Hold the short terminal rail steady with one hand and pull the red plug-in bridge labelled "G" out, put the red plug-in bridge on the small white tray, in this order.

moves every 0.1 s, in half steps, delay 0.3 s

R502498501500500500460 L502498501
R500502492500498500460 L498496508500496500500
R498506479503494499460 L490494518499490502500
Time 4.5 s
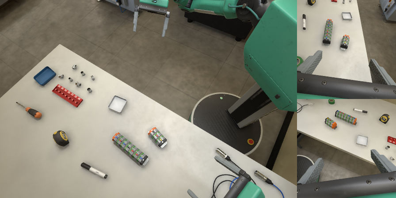C565 R489623379478566428403477509110e545652469 L528626247448564556570495571110e622650188

R494510460504492499460 L479494533499482504500
R490516445505488497460e455490471 L471492547499472504500
R487522429506484495479e442502452 L463492558499466504500
R485524420506482495500e434512435 L459496563499464504500
R484526416505480497500e434516423 L460500567498462506500
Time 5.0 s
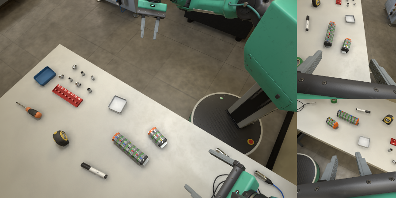C565 R488626371483568429402478502022e539649467 L523625254440564548560496580110e616650189

R487528414507480498500e438520418 L462504568498462506500
R489530413508480496500 L463510564498462506500
R489530413508480496500 L464516562498462506500
R489532413508480496500 L466526561498462506500
R491532414506482495500 L469534558499462504500
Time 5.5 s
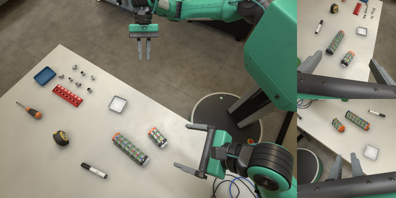C565 R483634349499573432403483483020e523653447 L512626271425562524530499595110e595651199

R493534416506482495500 L474542550499462504500e439512561
R495534415507480498500 L477550547498462506500e448492545
R497536417507480498500 L482560536498462506500e457480531
R498538418508482496500 L489566530498462506500e458476529
R499540416508482496500 L492570525499462504500e456464526
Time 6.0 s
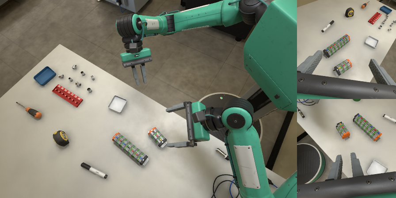C565 R481643326514577438407488464020e512655425 L503637286419558495495500600110e576653215

R501540416507480498500 L494572519499462504500e454446521
R506544420505480497500 L499576510499462504500e453440523
R510546421506482495500 L503578505499462504500e457454531
R510546428508482496500 L506574502499464504500e465478537
R511542437507484498500 L508570500501466504500e473496540
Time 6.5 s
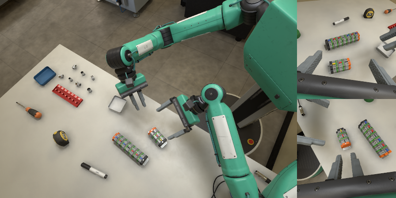C565 R480655304528580447415495447020e507655403 L501657292423555466460501592110e564642222

R514534450504488499500 L509560499501472503500e479500535
R511524466503492499500 L507540498499480502500e486502525
R507512483 L506520500e493502515
R504504493500498500500 L504508501500496500500
hold
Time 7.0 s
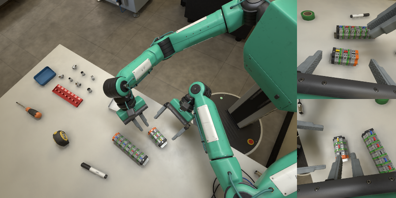C565 R482665289536582456423500437020e506655390 L501673292433552447437499578110e558639230

hold
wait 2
R504496501
L504496499
R504496501
hold
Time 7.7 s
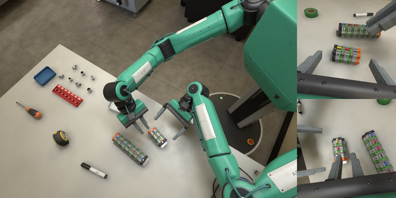C565 R483666287537582456424500435020e506655387 L502675292435552445435499576110e557640232

hold
R504498499 L500500500
R511504497 L497506497e498494499
R521512494 L490516493e496486499
R533522489 L483526488e495478496
R542530488502498501500 L478534483e494476498
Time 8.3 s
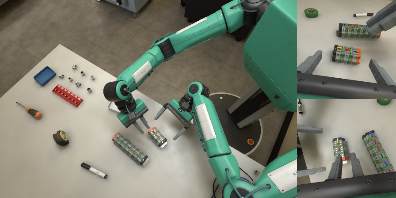C565 R483666288537582456424500436020e506655387 L502675292435552445435499576110e557640232

R546534487 L477536480e494476498
R544532487500498500500 L479532481e494476498
R530526491 L486524485e494478500
R518520495 L489516488e496484501
R509510499 Le497492501
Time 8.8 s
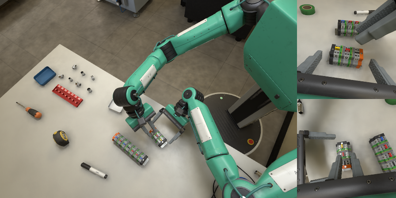C565 R491673285537582457424501435020e509660387 L496682288435551444435500576110e556634231

hold
hold
L502498501500498500500
hold
hold
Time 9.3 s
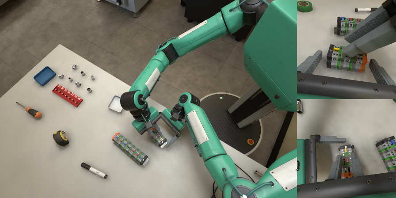C565 R496677284538582457424501435020e511663388 L494686286435552445435499576110e555631232

R502500501 L503498499500500500460e497492501
R503504499 L503498499500500500460e495484503
R502508501 L502496501500500500460e496484501
R502508501 L502498501
R502508501 L502502501
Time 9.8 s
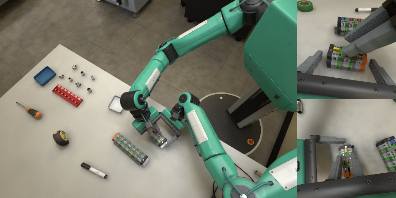C565 R496677284538582457424501434020e511663388 L494687286435552444434500575099e554630232

R503508499 L502504501e497492503
R502506501 L502508501e494484505
R502504501 L502512501e494486506
Le497494503
hold
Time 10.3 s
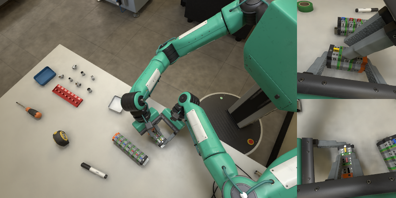C565 R496680283538582457424501434020e512664388 L494686286435551444434500575081e553628233

hold
hold
hold
R500500500
hold
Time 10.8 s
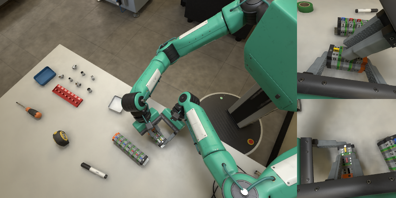C565 R496681283538582457424500434020e512664388 L494686286435551443434500575081e552625234

hold
R500498500
hold
R500498500500500500480
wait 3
R500498500
R500492500
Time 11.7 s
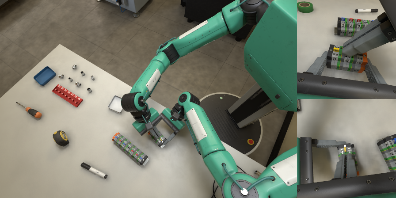C565 R496681284538582457424501434003e512664388 L494686286435550443434500575081e552625234

R500484500
R500476500
R500468500
R502458501499500502500
R497458503501502504500
R480458517502506513500e487482507
R460462534505510523500
R440478550508512530500
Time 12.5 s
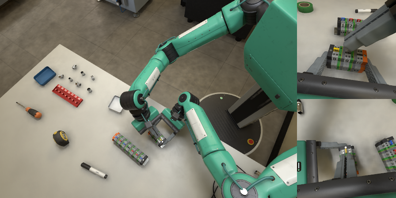C565 R496675284537582457424500435003e510662388 L493686286435550443434500575081e552625234

R429494560509514532500
R426502563508514534500
R426502563508514534500
R425502565506514533500
R425500565506514533500e502490549
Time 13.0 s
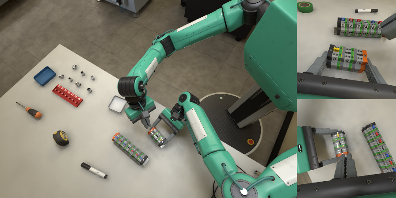C565 R483668294515590459420487441003e507656396 L493686286435550443434500575081e552625234

R425502565509514532500
R426506563509514532500
R428516563508514534500 L504510499e501498498
R433528561508514534500 L504508499e498488499
R443542549507514531500 L504504499e494480505
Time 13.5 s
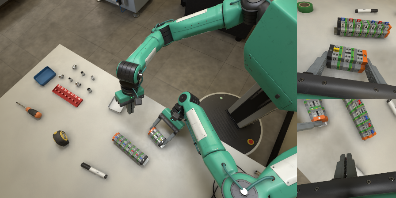C565 R463669311483592466420466450003e506652410 L493686286435550443434500575081e552625234

R455550538506512529500 L504502499e494478505
R471540525505508523500 L504500499e494476506
R484526516504506514500 L504498499e497482503
R494512506 Le497488503
hold
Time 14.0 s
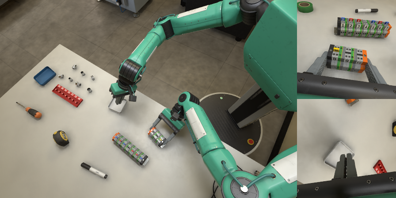C565 R446678325453585475427447456003e510653422 L493686286435551444434499575081e551621235

hold
R503496499499500502500
hold
hold
hold
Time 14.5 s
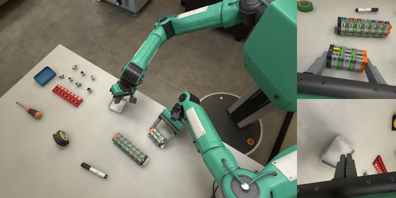C565 R444681328448582478429444457003e511655423 L494686286435552444434500575081e550618236

hold
hold
R505498497
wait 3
R504510499 L503498499500500500529
R504520499
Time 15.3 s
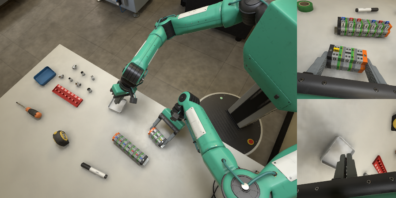C565 R444682327447582478430443457003e511655423 L494686286435552444434500575081e550618236

R504528499
R505528497
R503524497
R503516499
hold
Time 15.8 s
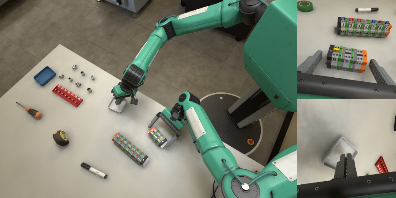C565 R444685327447582478430443457003e512657423 L494686286435552444434500575110e550618236

hold
R502498501
hold
hold
R503498499
R503498499500500500513
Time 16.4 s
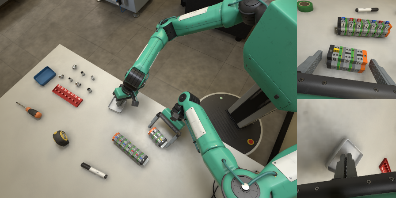C565 R445690327447582478430443457003e513658424 L494686286435552444434500575110e550618236

hold
hold
hold
R506490500 L505492504e497488503
R512474502 L513480510e491468514
R519452506 L523462520e487440523
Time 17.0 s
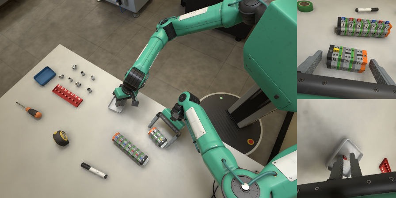C565 R445690327447582478430443457016e513658424 L494686286435552444434500575110e550618236

R526428510e497482503 L535444528e489426528
R530416511e489474507 L540432531e491424529
R528414511 L540426531e495422528
R520422508 L530434524e499438523
R515444505 L521452515e502456513
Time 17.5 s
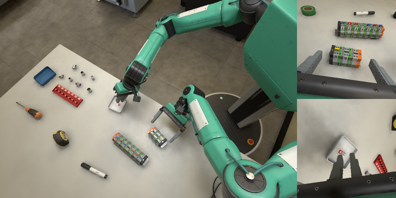C565 R449678329447582478430443457016e512655425 L499678291435552444435499576110e548606241

R510466501 L512472508e501468509
L506486502e501484504
Le500498500
hold
hold
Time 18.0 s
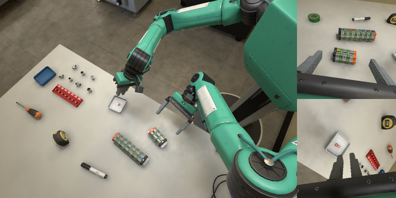C565 R452663330447582478430443457016e510649427 L505665296435552444435500576110e548591246

hold
hold
L504498499
hold
hold
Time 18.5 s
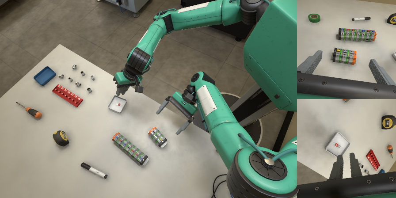C565 R452664331447582478430443457016e510649427 L505665296435552444434500575110e548591246

hold
hold
hold
hold
hold
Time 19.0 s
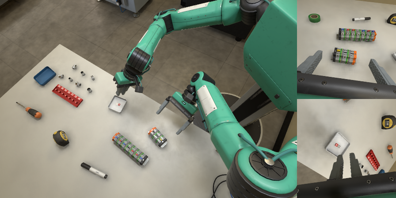C565 R452664331447582478430443457016e510649427 L505665296435552444434500575110e548591246

done
